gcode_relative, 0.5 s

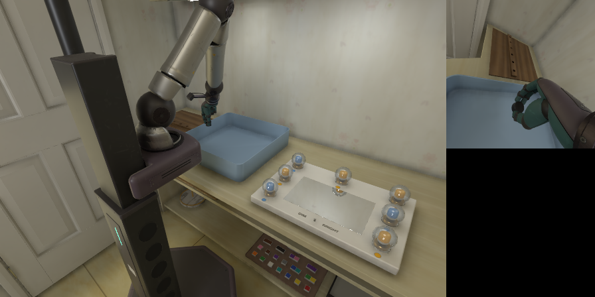R 449 195 138, 1 0 -100, 49 87 0, 20, tips 15 29 124, 24 63 125, 6 65 125, -10 43 56, -22 42 51. Base. Camera -302 -609 606, 63 60 -49, 66 -75 -5

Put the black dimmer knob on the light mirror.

G91 G1 X-33.5 Y-116.7 Z-0.3 A-0.1 B-0.1 C-5.5 S4.2
M100 (thumb) 0.6 2.6 -1.0
M100 (index) -0.2 -1.4 -0.4
M100 (middle) 0.2 -1.0 -0.7
